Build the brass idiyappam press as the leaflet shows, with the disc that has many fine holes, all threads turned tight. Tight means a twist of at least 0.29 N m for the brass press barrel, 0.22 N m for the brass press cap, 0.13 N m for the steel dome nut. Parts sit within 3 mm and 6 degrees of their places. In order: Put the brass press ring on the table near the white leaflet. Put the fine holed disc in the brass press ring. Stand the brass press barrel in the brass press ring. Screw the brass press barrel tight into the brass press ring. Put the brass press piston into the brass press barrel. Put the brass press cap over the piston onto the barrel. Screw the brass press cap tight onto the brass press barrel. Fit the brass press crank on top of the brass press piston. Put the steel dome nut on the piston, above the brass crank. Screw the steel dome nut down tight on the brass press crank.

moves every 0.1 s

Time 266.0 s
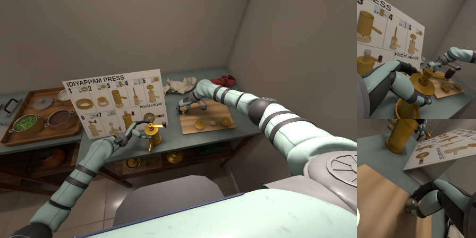C556 R507658371500600500400500508017t513523604i520553605m505552605e568587316 L467637330593534509510500401058t513498604i520427606m505428605e405617234 E487554

R497484495
R492476490m500496499e514486504
R485471482t500506499i500497499e515482506
R478468475t500507498m500496498
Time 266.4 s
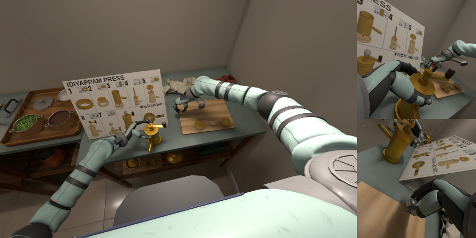C556 R502648366500600500400500508016t513523604i520553605m506551606e574582318 L467637330593534509510500401058t513498604i520427606m505428605e405617233 E487554

R475468471t500508498m500495498
R473469470 Lt499482499m501508498
R472470469
R473470469
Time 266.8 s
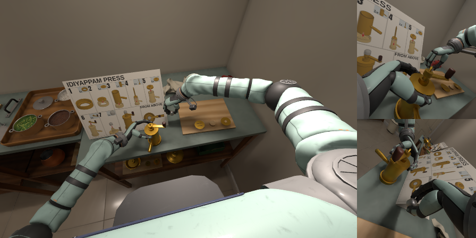C556 R490635353500600500400500508016t513524604i520553605m506551605e577574321 L467637330593534509510500401058t513498604i520427606m506427605e405617234 E487554

R473469469
R472470469
R472470470
R473472470
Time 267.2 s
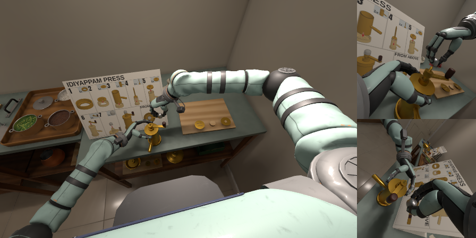C556 R478622340500600500400500508016t513524604i520553605m506551605e572566324 L468637330593534509510500401058t513498604i520427606m506427605e405617234 E487554

R474478470
R476485473
R485496482
R494505491
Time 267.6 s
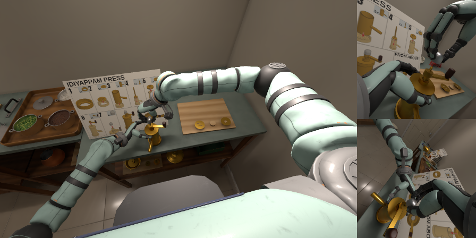C556 R469618330500600500400500508016t513524604i520553605m506551605e565564327 L468638330593534509510500401058t513498604i520427606m506427605e405617234 E487554

R499505497
hold
hold
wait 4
R501499499500501500500
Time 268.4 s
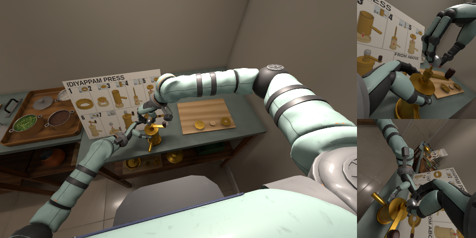C556 R469619330500600500400500508016t513524604i520553605m506551605e565565326 L468637330593534509510500401058t513498604i520427606m506427605e405617234 E487554

Rt501507498i499497499m499495498
hold
R501499500
hold
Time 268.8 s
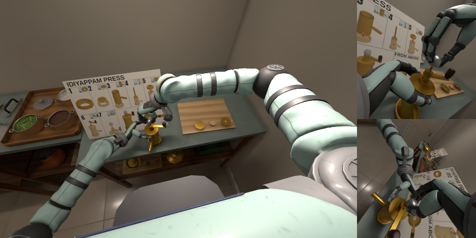C556 R469620330500600500400500508016t514523604i520553605m505551605e565565326 L468637330593534509510500401058t513498604i520427606m506427605e405617234 E487554

hold
hold
hold
hold
R500500498501500500500
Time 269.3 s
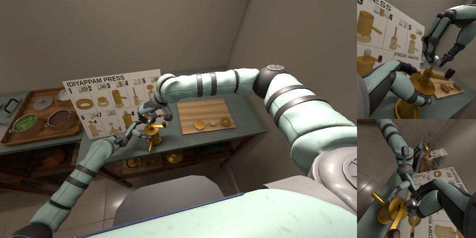C556 R469620330500600500400500508016t514523604i519553605m505551605e565565326 L468638330593534509510500401058t513498604i520427606m506427605e405617234 E487554

R500502498
R501505499501500500500
R501506499
R500503499
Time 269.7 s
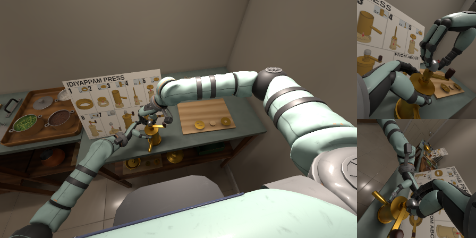C556 R469622330500600501400500508016t514524604i519553605m505551605e565567326 L468637330593534509510500401058t513498604i520427606m506427605e405617234 E487554

R500501499
hold
Rt499507499
hold
hold
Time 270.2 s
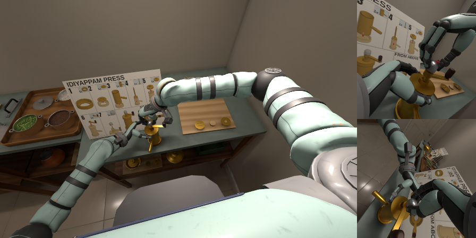C556 R469623330500600501400500508016t514523605i519553605m505551605e565567326 L468638330593534509510500401058t513498604i520427606m506427605e405617234 E487554

R501499499500511500500t499510497i500496499m500495497
R501499499500525500500
R501499499500537500500t500511497i500495499m500494497
R500499499500545500500i499495499
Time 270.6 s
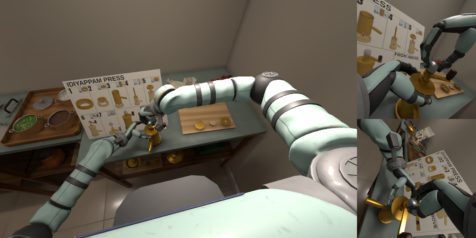C556 R469623330501600500413501549015t512524604i520553605m505551605e564570325 L467638330593534509510500401058t513498604i520427606m506427605e405617234 E487554

R500499499501549500500
R500499499501550500500
R500499499501550500500
R500499499501549499500 Lt500482500
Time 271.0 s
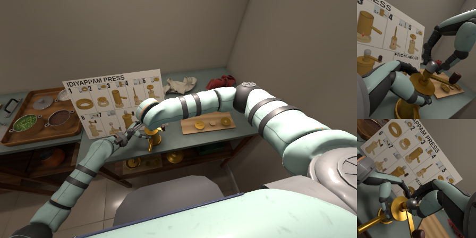C556 R469623330500600500471500596015t511524604i520552605m505550605e552577323 L468638330593534509510500401058t513498604i520427606m506427605e405617234 E487554

R500499499501541499500t503510497
R500499499501529499500
R500498499500516500500
hold
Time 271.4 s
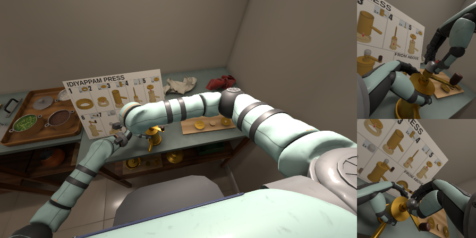C556 R469623330500600500508500600015t511524604i520552605m505550605e541580320 L468638330593534509510500401058t513498605i520427606m506427605e405617234 E487554

R500499499500501499500
Rt504511497m500494498
hold
Rt503508499i499497499m500496499
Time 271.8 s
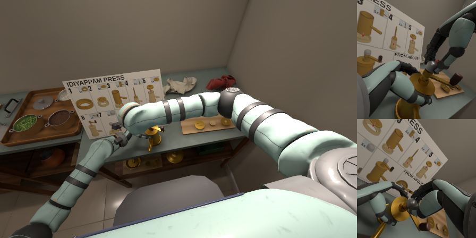C556 R469623330501600500508500600015t512524604i520552605m506550605e540580320 L467638330593534509510500401058t513498605i520427606m506427605e405617234 E487554

Rt501503500i500499500m500499500
Rt499500500i500501500m500501500
Rt500499500m500501500
Rt500498500i500502500m500502500
Rt501498500i500503500m500503500
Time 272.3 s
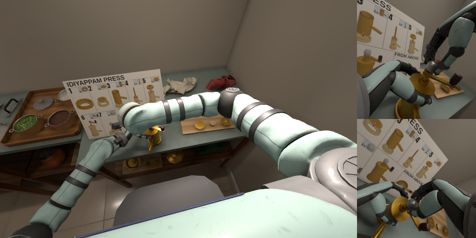C556 R469623330501600500508500600019t511521605i520553605m506552605e540580320 L468638330593534509510500401058t513498605i520427606m506427605e405617234 E487554

Rt501494499i500507500m500508499
Rt501494500i500507500m500509500
Rt501497500m500506500
hold
